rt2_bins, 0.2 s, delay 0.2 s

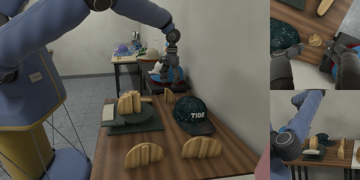R 868 108 134, -1 0 -100, -45 89 0, 66, tips 0 -45 177, 15 43 178, -15 43 178. Base. Camera 723 -714 469, -7 90 -42, 100 7 -3

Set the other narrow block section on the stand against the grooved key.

0 128 128 128 128 128 128 145 128 128 128 128 128 128 128 128 128 128 128 128
